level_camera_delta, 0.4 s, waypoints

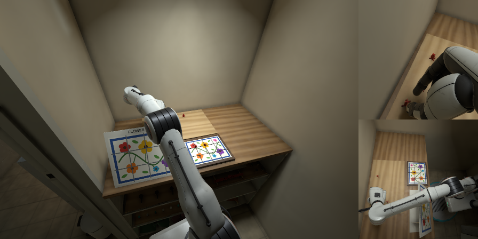R -163 595 820, -9 93 36, 97 0 24, 5, tips 22 47 177, 22 86 178, 9 62 106, -14 57 94, -31 56 84. Base. Camera 1517, 0 62 78, 100 0 0

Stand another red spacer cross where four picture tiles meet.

R497524512500500500501t500499500i500500500m500500499r500500500l500500500 B500500500
